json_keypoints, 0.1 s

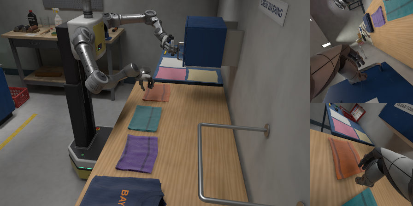R 489 -110 932, 10 10 -99, 67 73 14, 34, tips 15 26 134, 25 76 136, 6 76 135, -12 76 132. L 695 -57 1213, 90 -36 -26, 37 93 0, 29, tips 15 -28 134, 25 -74 135, 6 -74 135, -12 -74 131. Base. Camera 775 -1695 1749, -12 85 -51, 99 14 1
{"right": {"points": [476.9, -122.5, 1050.4, 470.7, -129.4, 927.8, 506.9, -90.4, 935.5], "thumb": [14.5, 25.9, 134.1], "index": [24.9, 76.0, 135.7], "middle": [6.3, 75.7, 135.0], "ring": [-11.6, 75.9, 131.8]}, "left": {"points": [587.3, -13.4, 1243.9, 704.0, -33.7, 1212.8, 685.6, -79.4, 1212.6], "thumb": [14.9, -28.2, 134.0], "index": [25.1, -73.6, 135.2], "middle": [6.1, -73.7, 135.2], "ring": [-11.6, -74.3, 131.0]}, "base": [0.0, 0.0, 0.000]}

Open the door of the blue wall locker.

{"right": {"points": [476.8, -122.4, 1050.5, 470.5, -129.2, 927.9, 506.7, -90.3, 935.7], "thumb": [14.3, 25.9, 134.0], "index": [24.9, 76.3, 135.6], "middle": [6.8, 76.3, 135.5]}, "left": {"points": [603.3, -20.1, 1237.4, 720.1, -40.2, 1206.5, 701.7, -86.1, 1206.4], "thumb": [15.0, -27.8, 133.9], "index": [25.1, -73.9, 135.2], "middle": [6.1, -73.4, 135.2], "ring": [-11.6, -74.0, 130.9]}}
